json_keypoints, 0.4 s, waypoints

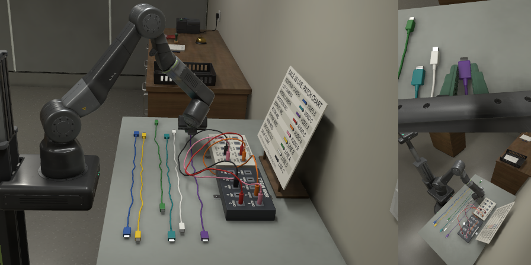R 515 309 903, -1 77 -63, 100 1 0, 20. Base. Camera 369 -1478 1664, 9 91 -39, 100 -8 6
{"arm": {"points": [515.6, 215.7, 979.0, 494.7, 308.5, 903.2, 534.5, 308.8, 903.0]}, "base": [0.0, 0.0, 0.000]}

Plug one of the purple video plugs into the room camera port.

{"arm": {"points": [567.8, 208.2, 1105.8, 556.7, 260.1, 997.6, 576.9, 260.3, 997.6]}, "base": [0.0, 0.1, 0.000]}
